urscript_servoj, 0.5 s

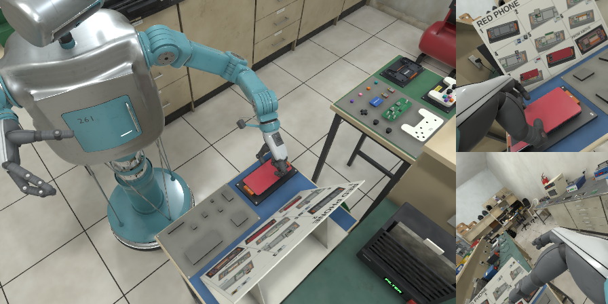R joints 84 35 -40 141 45 -98 148, 449 -67 428, 47 85 -23, 84 -51 -19, 96, tips 15 -12 123, 21 106 124, 4 106 125. L joints -7 52 22 115 53 -67 30, 438 438 54, 9 -25 -96, -96 -29 -1, 30, tips 16 -15 109, 16 -77 108, 6 -44 74. Torso joints 310. Base. Camera 907 107 930, -54 22 -81, 40 91 -2
servoj([1.4721, 0.6093, -0.6948, 2.4624, 0.7886, -1.7063, 2.5778]) # right
rq_move(0) # right
set_thumb([0.015, -0.012, 0.123]) # right
set_index([0.021, 0.106, 0.124]) # right
set_middle([0.004, 0.106, 0.125]) # right
servoj([-0.1298, 0.9069, 0.3766, 2.0146, 0.9260, -1.1719, 0.5240]) # left
rq_move(175) # left
set_thumb([0.016, -0.015, 0.109]) # left
set_index([0.016, -0.077, 0.108]) # left
set_middle([0.006, -0.044, 0.074]) # left
set_torso([0.310])
set_base([0.000, 0.000, 0.0000])

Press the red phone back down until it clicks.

servoj([-0.0734, 0.9480, 0.2247, 2.0655, 0.7134, -1.2399, 0.6111]) # left
rq_move(185) # left
set_thumb([0.016, -0.018, 0.106]) # left
set_index([0.016, -0.075, 0.107]) # left
